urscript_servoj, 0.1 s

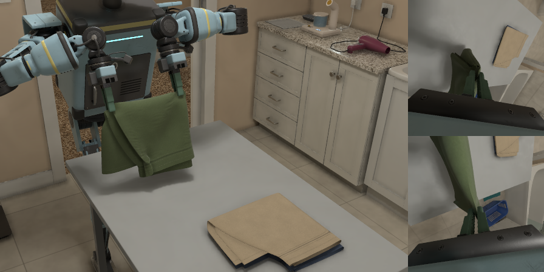R joints 108 44 -68 121 74 -102 -18, 482 -186 1104, 42 -1 -91, 91 0 42, 8. L joints 124 23 -87 109 -101 93 -3, 487 48 1107, 43 1 -90, 90 1 43, 7. Torso joints 455. Base. Camera 1734 -645 1723, -74 47 -48, 53 85 2
servoj([1.8848, 0.7679, -1.1866, 2.1146, 1.2903, -1.7791, -0.3163]) # right
rq_move(236) # right
servoj([2.1666, 0.3931, -1.5172, 1.9102, -1.7589, 1.6154, -0.0565]) # left
rq_move(238) # left
set_torso([0.455])
set_base([0.000, 0.000, 0.0000])

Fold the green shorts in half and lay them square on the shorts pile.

servoj([1.8897, 0.7343, -1.2004, 2.0856, 1.2147, -1.7594, -0.3193]) # right
rq_move(240) # right
servoj([2.1690, 0.4163, -1.5296, 1.8986, -1.8199, 1.5899, -0.0948]) # left
rq_move(246) # left
set_base([0.000, 0.000, 0.0001])
